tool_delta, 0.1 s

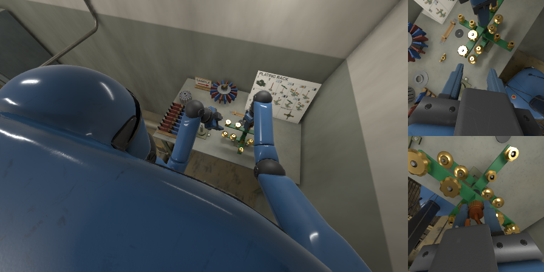R 261 685 436, 1 100 0, 86 -1 51, 29. L 82 596 398, 53 81 26, 7 27 -96, 48. Base. Camera 1751, 0 88 48, 100 0 0

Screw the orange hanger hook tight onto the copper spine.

R499498499500500503527 L500500499 B500500500
